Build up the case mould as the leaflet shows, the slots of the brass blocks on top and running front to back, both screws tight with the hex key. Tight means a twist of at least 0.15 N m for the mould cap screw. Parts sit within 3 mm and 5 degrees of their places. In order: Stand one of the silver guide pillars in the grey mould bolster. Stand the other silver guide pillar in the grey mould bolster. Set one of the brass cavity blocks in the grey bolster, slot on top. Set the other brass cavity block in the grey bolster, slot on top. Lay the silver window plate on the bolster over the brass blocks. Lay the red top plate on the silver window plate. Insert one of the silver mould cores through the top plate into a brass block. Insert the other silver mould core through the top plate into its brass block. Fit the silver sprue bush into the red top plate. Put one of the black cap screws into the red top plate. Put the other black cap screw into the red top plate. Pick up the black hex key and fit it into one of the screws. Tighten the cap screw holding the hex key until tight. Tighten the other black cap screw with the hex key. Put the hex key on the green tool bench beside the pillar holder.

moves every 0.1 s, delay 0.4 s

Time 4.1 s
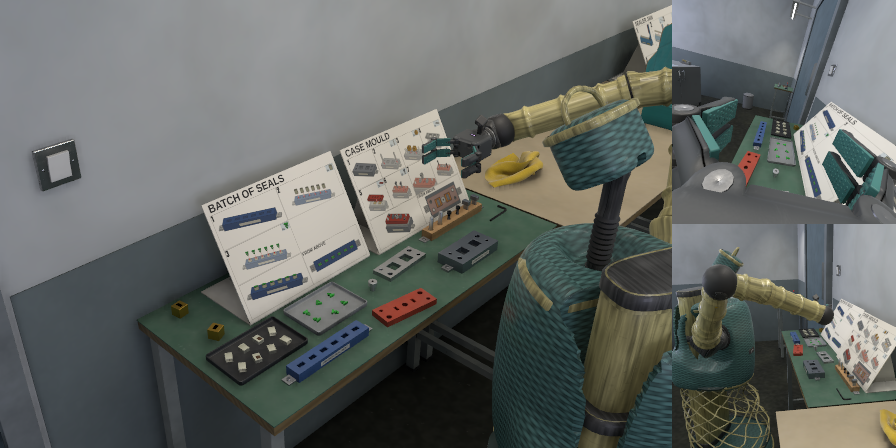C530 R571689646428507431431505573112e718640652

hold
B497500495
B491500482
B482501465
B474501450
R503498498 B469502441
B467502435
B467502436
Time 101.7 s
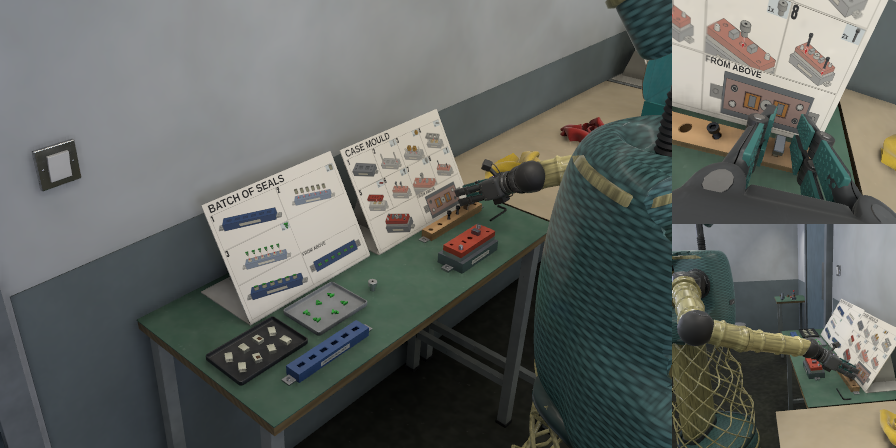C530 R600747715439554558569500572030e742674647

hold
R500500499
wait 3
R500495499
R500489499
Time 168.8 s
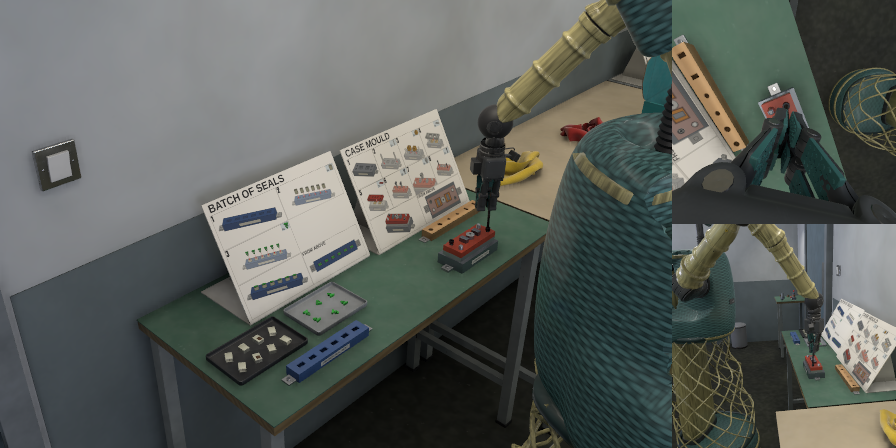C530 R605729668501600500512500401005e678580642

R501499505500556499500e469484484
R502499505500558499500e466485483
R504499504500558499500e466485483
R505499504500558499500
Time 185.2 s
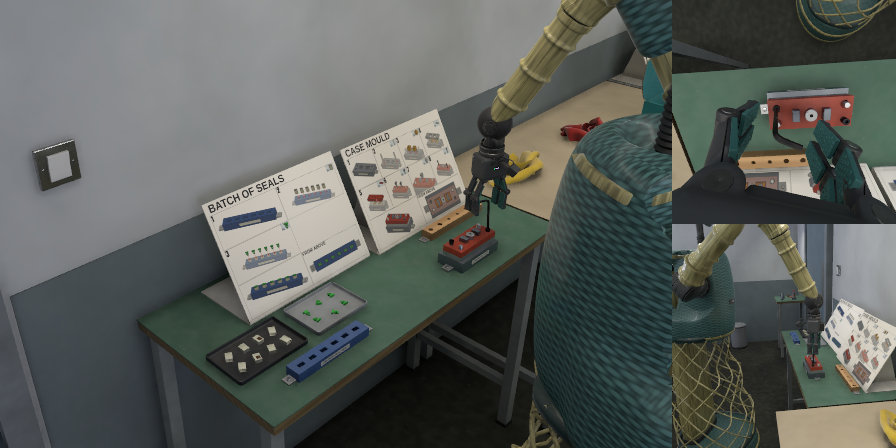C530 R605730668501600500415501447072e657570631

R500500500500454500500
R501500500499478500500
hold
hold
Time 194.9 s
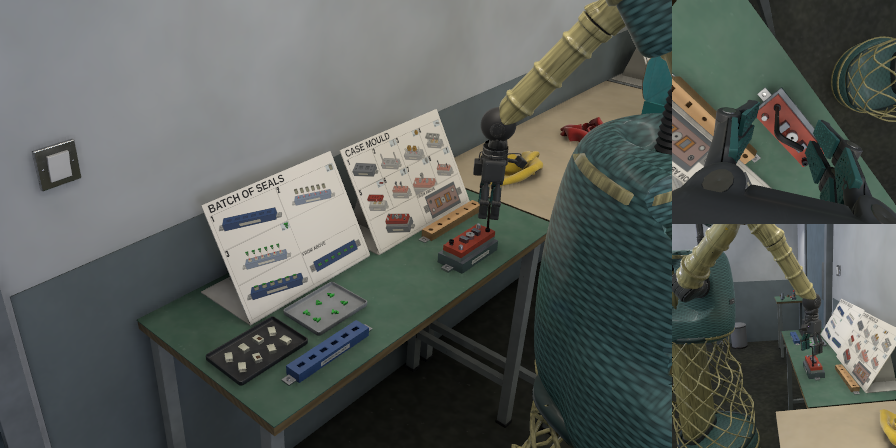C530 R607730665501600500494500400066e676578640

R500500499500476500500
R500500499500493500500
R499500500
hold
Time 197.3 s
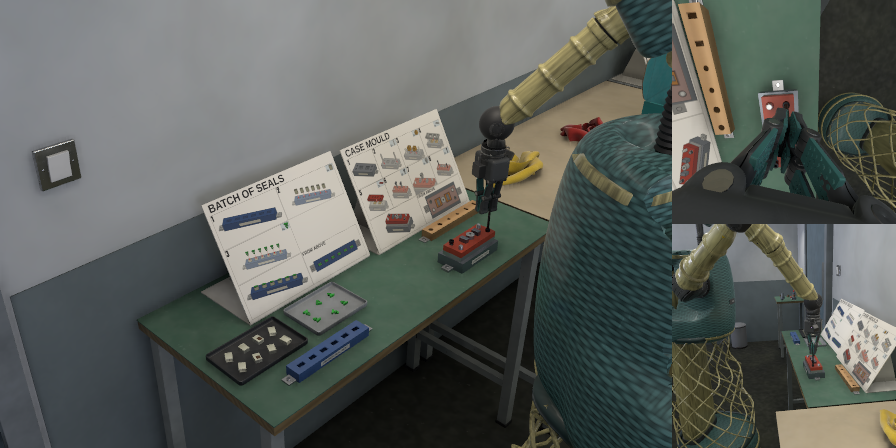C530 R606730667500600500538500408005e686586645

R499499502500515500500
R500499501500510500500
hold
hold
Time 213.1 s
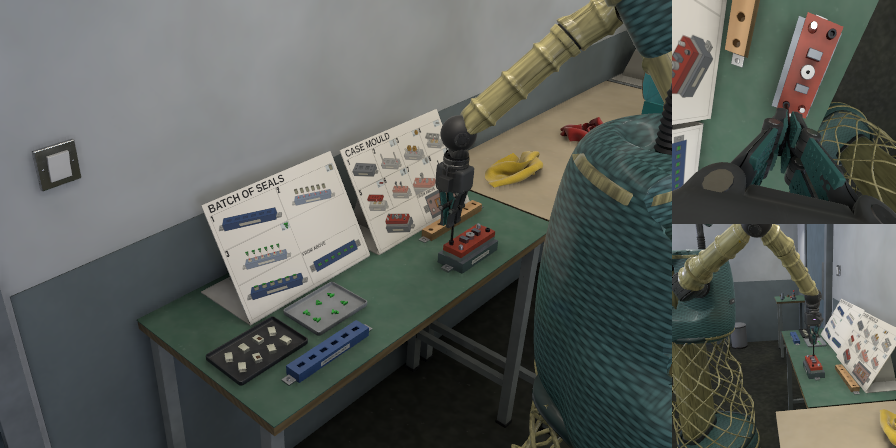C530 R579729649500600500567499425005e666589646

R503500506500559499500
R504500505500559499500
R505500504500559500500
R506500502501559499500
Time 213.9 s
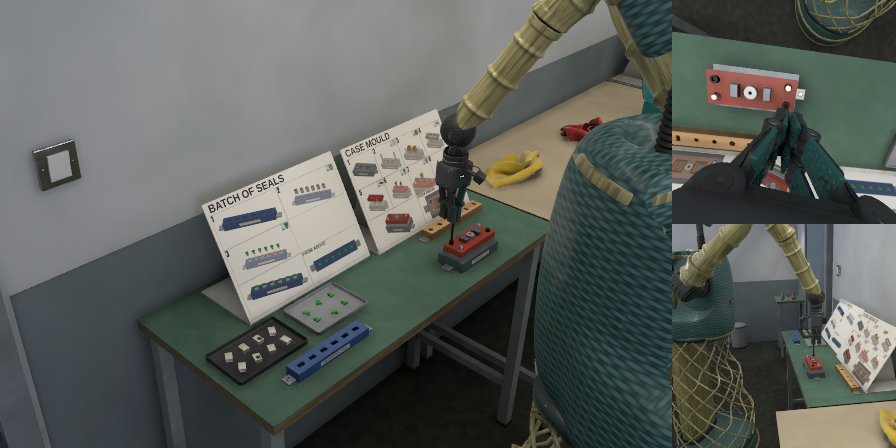C530 R581729655500600499413500450005e643573628

R500499500500501499500
R500499500500496499538
R500499500500475500500
R500500500500453500500e528508522
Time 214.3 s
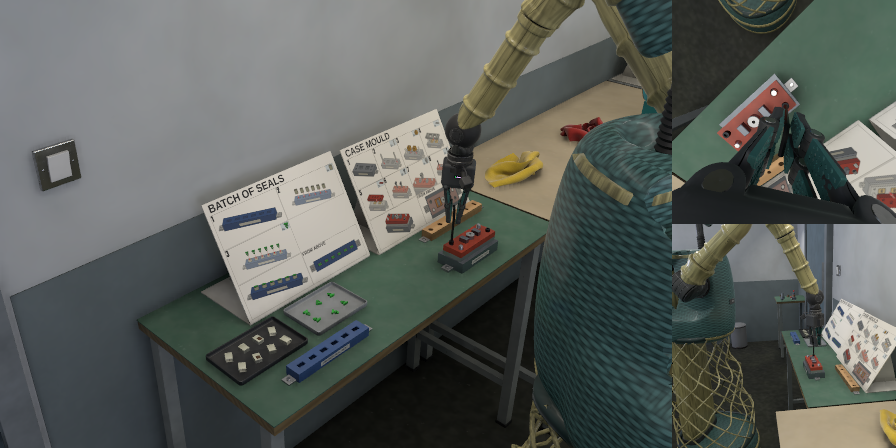C530 R583729655500600500402500522022e633568619

R501501501500443500500
R501501501500441500500
R500499500500441500500e535515527
R499499499500441500500
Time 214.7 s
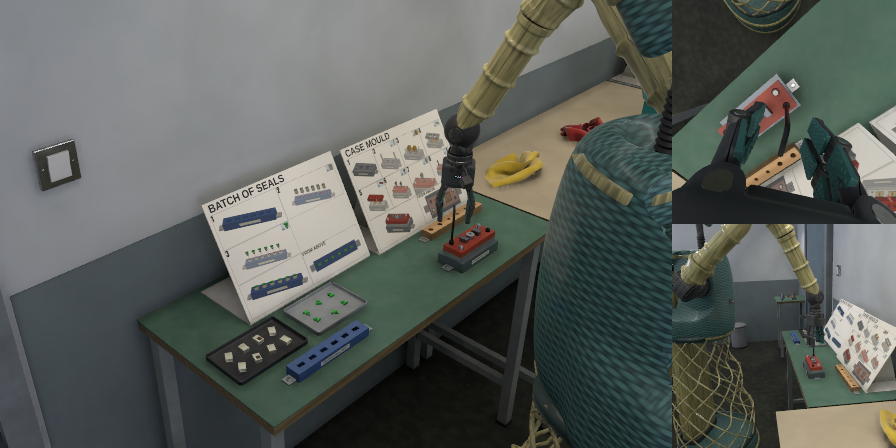C530 R583729655501600500400501508070e634569621

R500500500500441500500e534520525
R501501500500442500500
R500500500500443500500e530522521
R499500499500443500488
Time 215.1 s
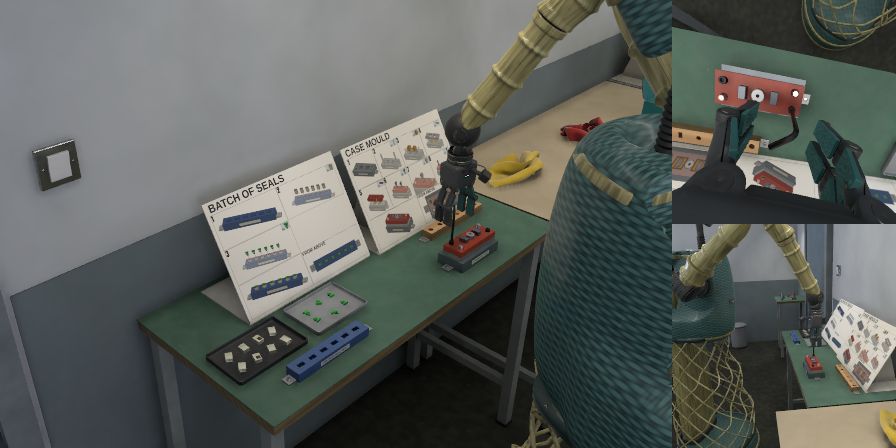C530 R583729655501600500431500428072e649574632

R500500500500445500500e524522517
R500500500500446500460
R500500499500446500468e520521513
R500500499500447500500
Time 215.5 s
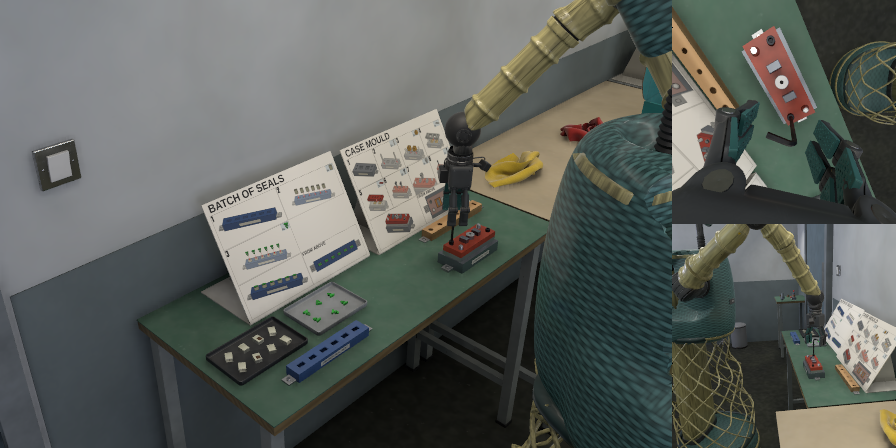C530 R583729655501600500512500401072e663583642

R500500499500459500500
R500500500500480500500
hold
hold
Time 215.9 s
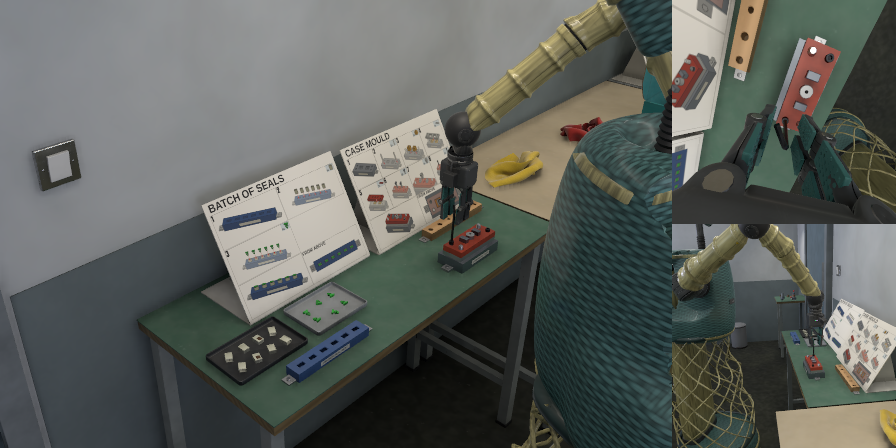C530 R583729655501600500582499443029e673592648

hold
R500500500500501500470
R499500499
hold
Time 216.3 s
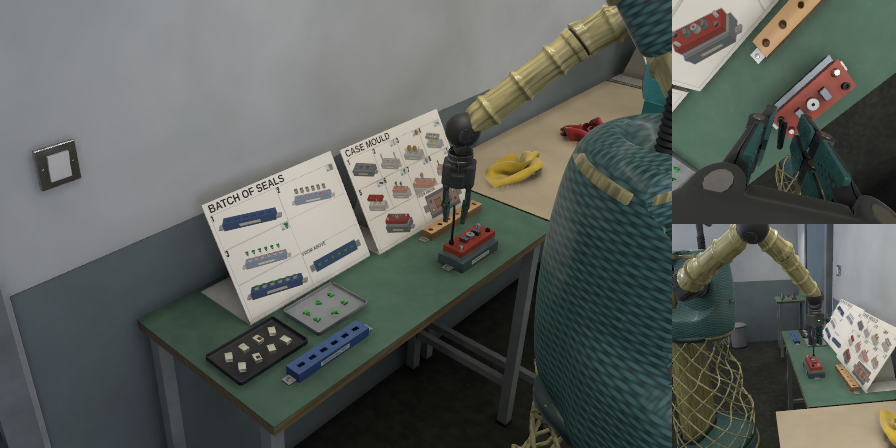C530 R583729655501600501597499478030e676596650

hold
hold
hold
R501499499500512500500e501500500
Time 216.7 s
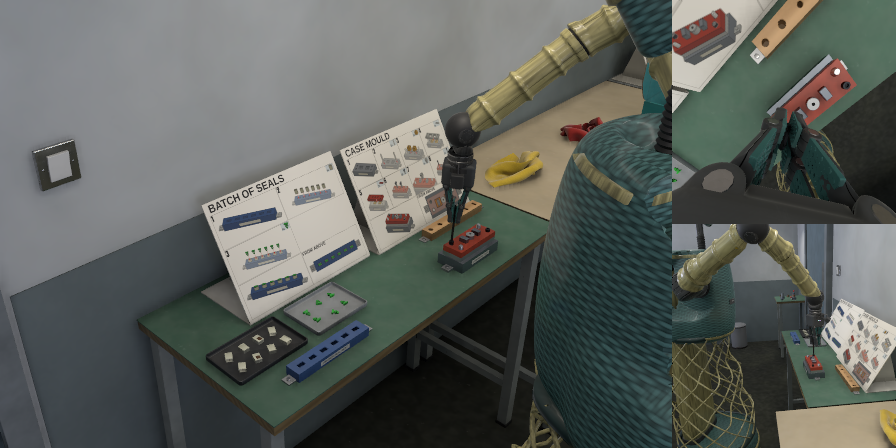C530 R583729655501600501597499477005e675596650

R504499498500533500500
R505500496500548500500
R505500495500553500500e484478487
R504499494500554499500e481478485
R502499494499554499500e478478484
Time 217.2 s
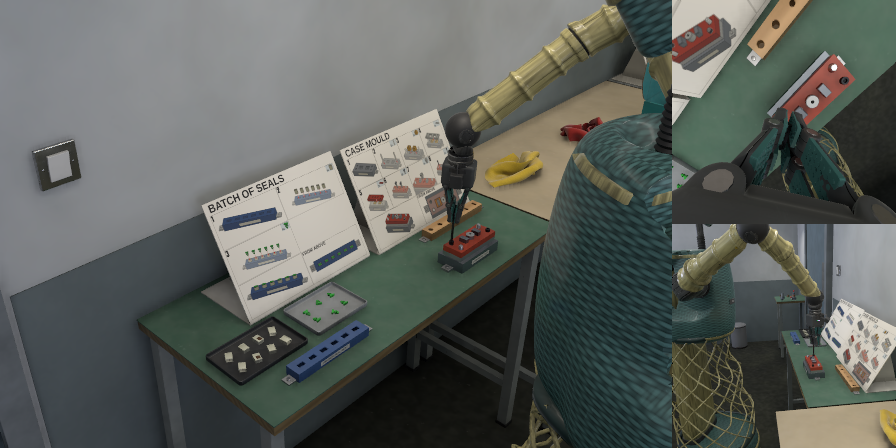C530 R583729655501600501593499463005e675595650

R501499493499554499500e474477482
R500499492500556500500e470476479
R498499491500558500500
R497499492499559499500
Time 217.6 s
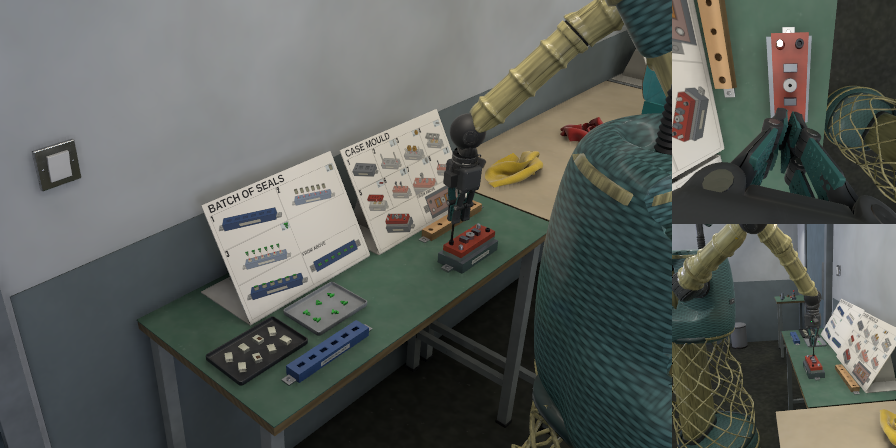C530 R586729653500600500538500408005e670587645

R495499493499559499500
R494499494499559500500e463485473
R493500495500559500500e465488474
R492500497500558500500e465491474
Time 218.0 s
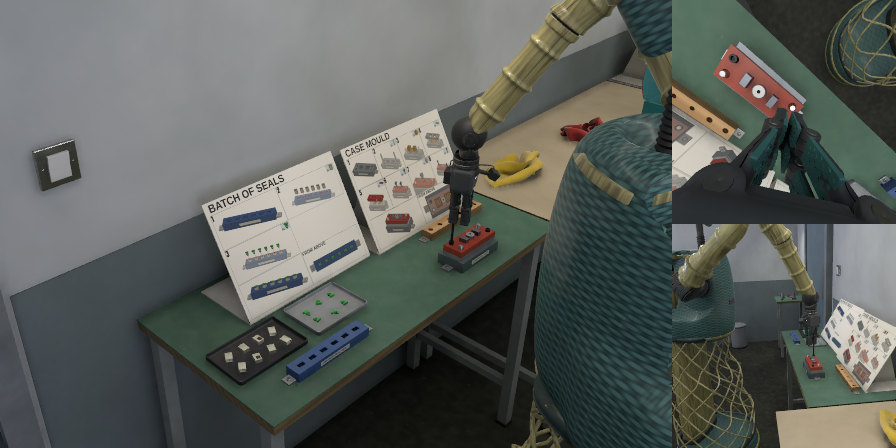C530 R585729650500600501455501411005e656576636

R492500498499555500528
R495499499499537500500
R498499500
R501500501500502501500
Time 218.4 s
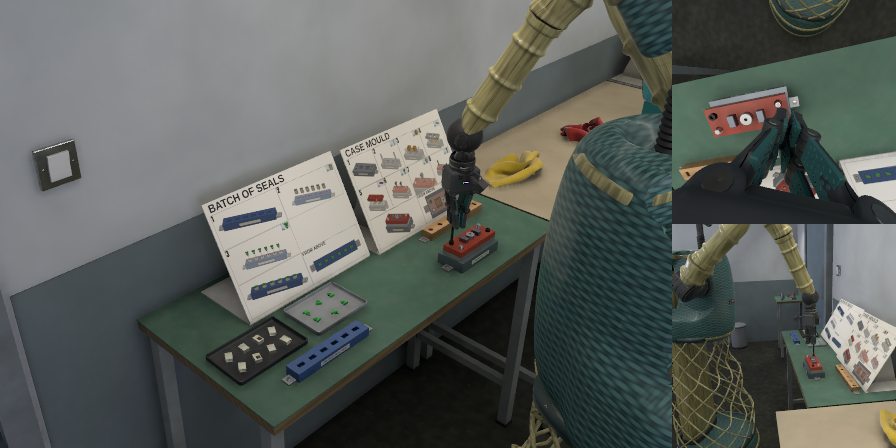C530 R583729648501600501402501480005e639569623

R501501500500497501538
R500500499500477500500
R499500499500454499500
R500500501500443500500e531510526
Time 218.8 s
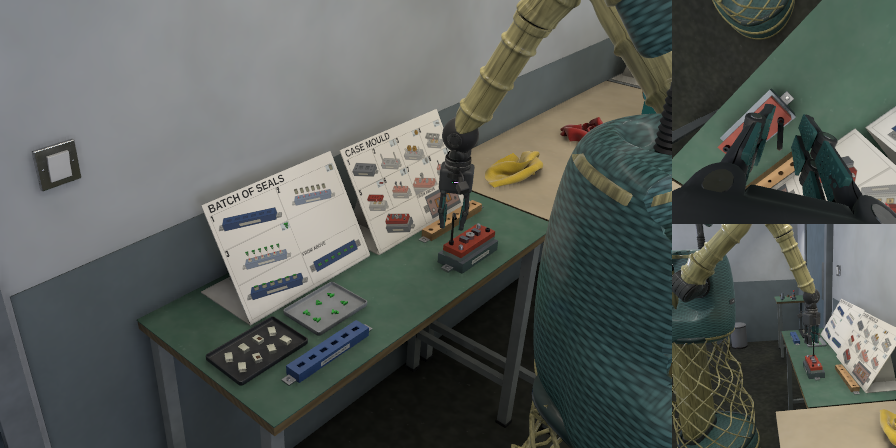C530 R581729648501600500403501524034e630567616

R501500501500441500500
R501500500500441500500e535515529
R499499499500441500500
R500500499500442500500e534520527
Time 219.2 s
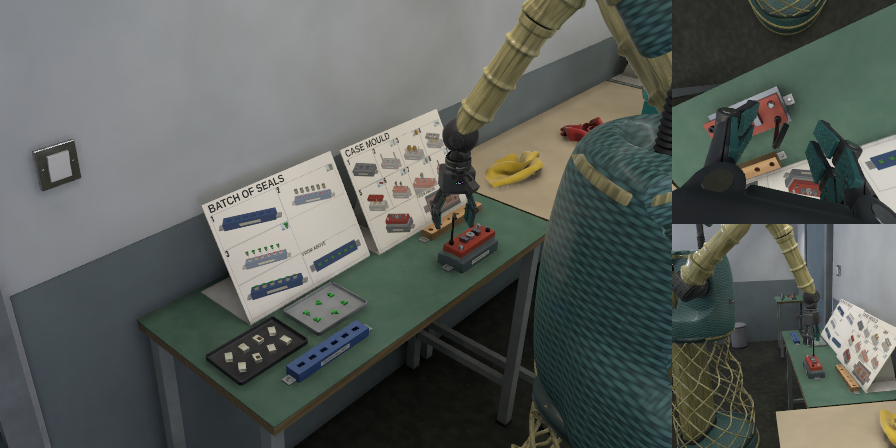C530 R581729647501600500402501478072e635568620

R500500500500442500500
R501500500500442500500
R500500500500443500488e528523521
R500500499500445500500
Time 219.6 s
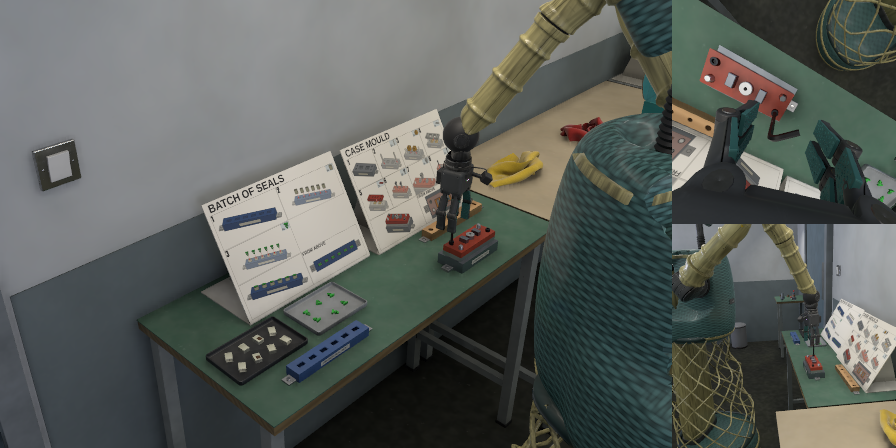C530 R581729648501600500457501410072e649575633

R500500500500446500460e523522516
R500500500500446500470
R500501500500447500500
R500500500500457500500e514516510
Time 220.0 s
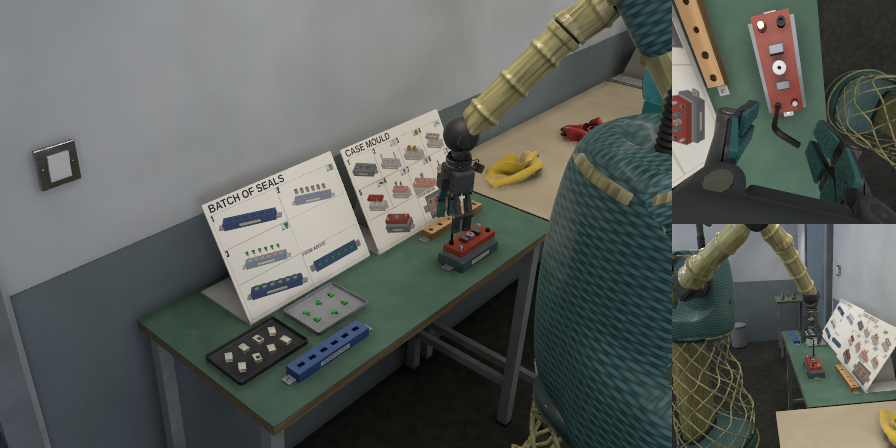C530 R581729648501600500541500409066e663584642

R500500499500478500500
R500500500500494500500
R499500499
hold
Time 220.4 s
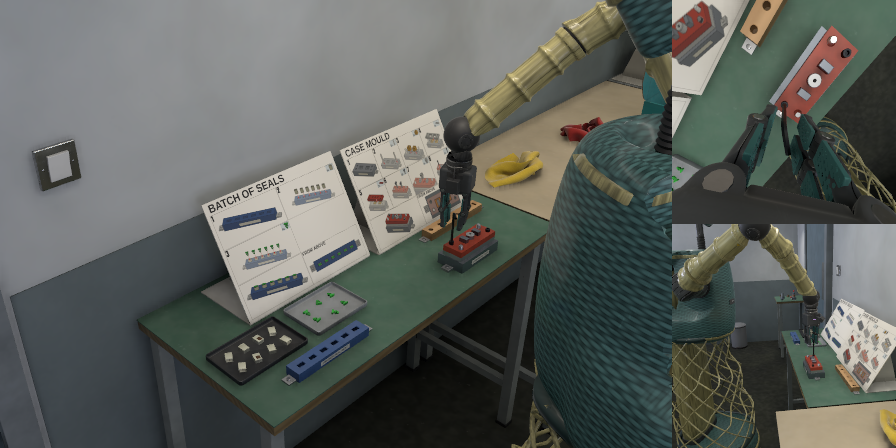C530 R581730648501600500594500466030e671593648

hold
R500500500500500500470
hold
hold
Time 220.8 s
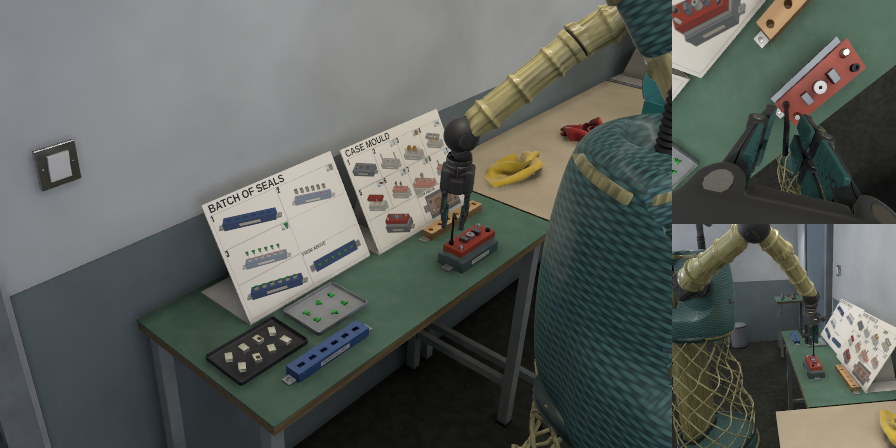C530 R581729648501600500597499477030e673595650

hold
R500499500500503500500
R498499501500521500500
R495500502500541500500e485488493
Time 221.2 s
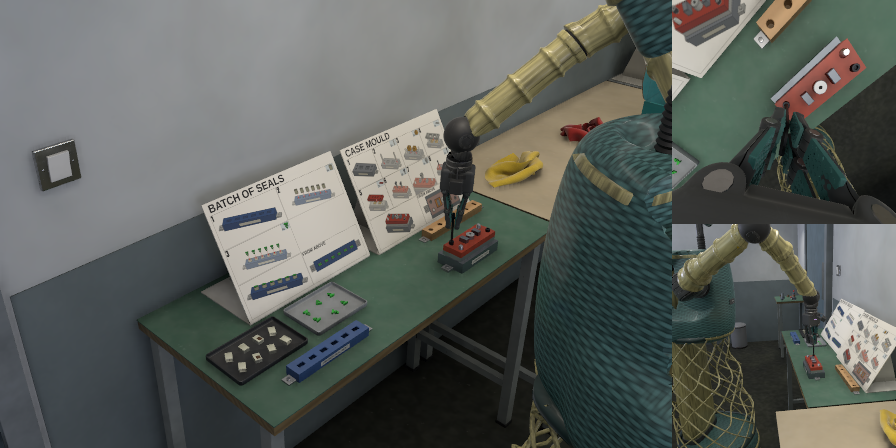C530 R581729648501600500597500477006e673595650

R494500503500552500500e481485490
R495500504500555500500e478482487
R496500506500557500500e477481485
R498500506500558499500e475480483
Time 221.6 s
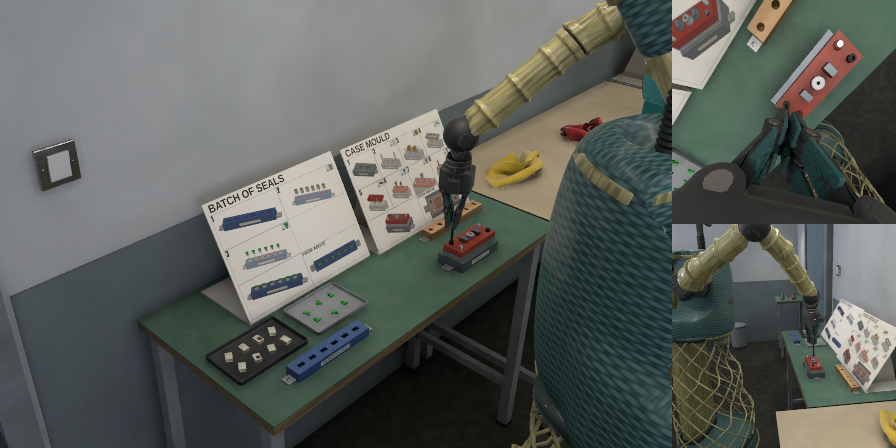C530 R581729648500600500590500457005e672594649

R499500507500559499500e473479481
R501500506501559499500e472479480
R502500506500559499500
R504500506500559499500
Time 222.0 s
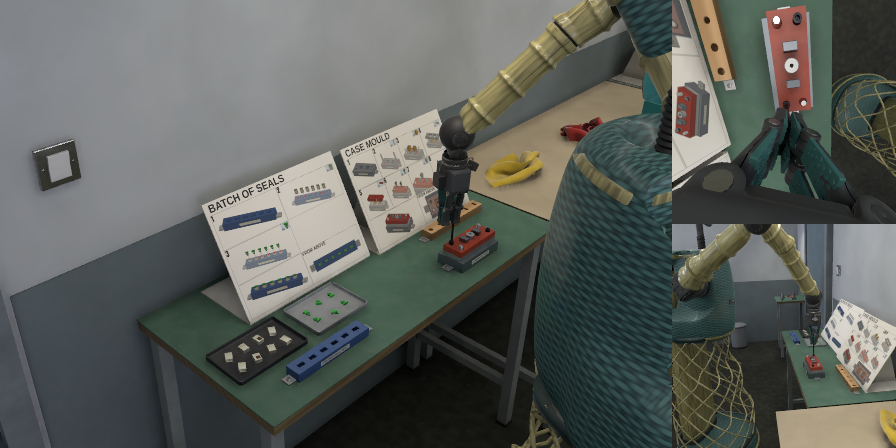C530 R579730651500600499527499404005e663587644

R505500505500559499500
R506500503501559499500e471483475
R507500501501559500500e471485475
R507500500500559500528
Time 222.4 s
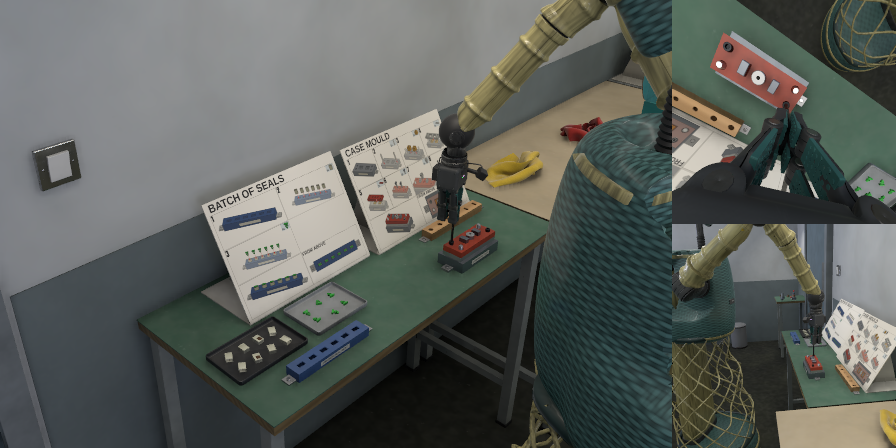C530 R579730654500600500442500418005e652578636

R505500500500544499500
R502499500500519499500
R500499500
R501500500500500500538
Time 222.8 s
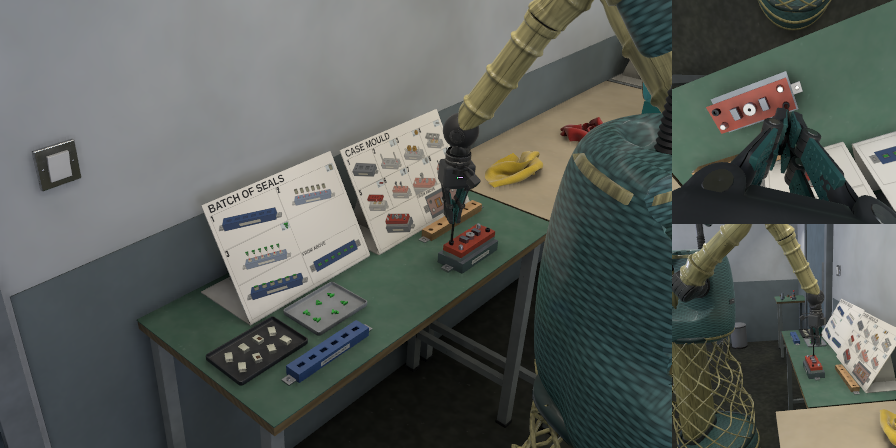C530 R582730655500600500400500495005e640571626

R500500500500484500500
R499500499500460500500
R500500500500445500500e532511525
R502500501500441500500
